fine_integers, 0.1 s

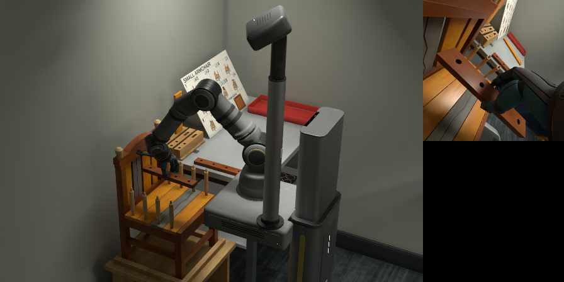R 453 -43 410, 1 0 -100, -4 -100 0, 31, tips 13 16 104, 17 60 105, 3 60 106. Base. Camera -774 1883 1782, 42 -77 -47, -88 -48 0
45271,-4317,40972,-31387,683,-114,3130,1266,1598,10437,1739,5974,10516,287,6000,10570,0,0,0

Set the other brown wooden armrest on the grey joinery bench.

43636,-10935,41246,-31359,790,-48,1632,1310,2902,10166,1696,5163,10353,309,5491,10439,1,-4,0
